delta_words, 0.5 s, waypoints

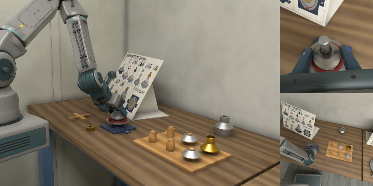R -80 333 1116, 38 67 63, 86 -1 -51, 57. Base. Camera 1201, 1 22 98, 100 -3 0

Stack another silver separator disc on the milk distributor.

R right 0 open 13 B500500500
